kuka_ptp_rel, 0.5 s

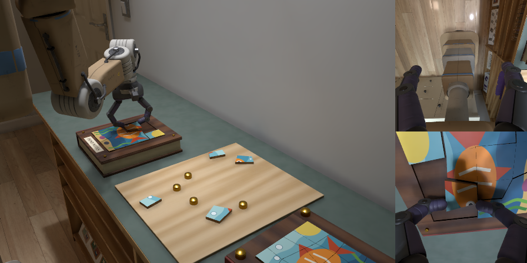R joints 11 6 50 93 -16 -105 -115, 279 -526 61, 1 0 -100, 17 99 0, 41, tips 0 -29 130, 0 29 131. L joints 116 -15 -94 91 -79 24 -73, 282 -31 330, 0 0 -100, 0 -100 0, 126, tips 0 75 146, 0 -74 147. Torso joints 663. Base. Camera -726 -132 551, 76 -48 -44, -55 -84 -3

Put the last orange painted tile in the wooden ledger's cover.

R: PTP_REL {A1 -0.36, A2 -0.09, A3 -0.29, A4 -0.70, A5 0.02, A6 1.01, A7 0.33}
R: GRIP(26.5)
